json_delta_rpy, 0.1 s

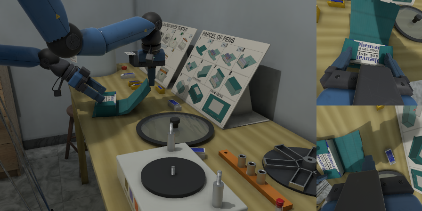R 576 -174 100, 12 15 -98, 83 -56 1, 0. L 418 -65 60, 63 -45 -63, -58 -81 0, 94. Base. Camera -124 -982 413, 63 69 -36, 74 -67 -1

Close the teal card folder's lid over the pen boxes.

{"right": {"position": {"x": -7.8, "y": 4.9, "z": 5.6}, "rotation": {"roll": 1.8, "pitch": -1.1, "yaw": 0.0}, "grip": 0.43}}
